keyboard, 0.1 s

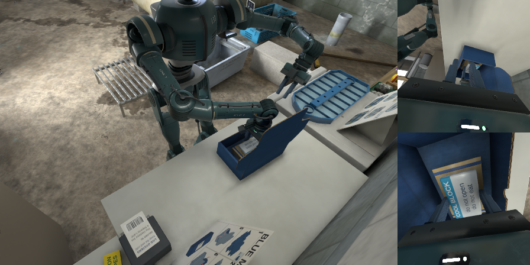R 263 741 558, -1 100 0, -55 0 84, 70. L 397 622 759, -39 87 -30, 61 -1 -79, 26. Base. Camera 802, 3 77 64, 100 -4 0

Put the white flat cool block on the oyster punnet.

R> f4 x4
